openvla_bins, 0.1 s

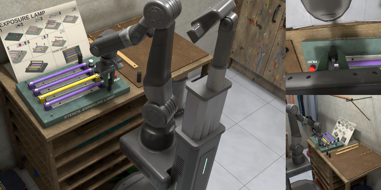R -153 -58 1647, -5 76 65, -77 38 -50, 21. Base. Camera 1135, 5 -76 -65

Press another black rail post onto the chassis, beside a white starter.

128 131 131 128 128 128 1 128 128 128
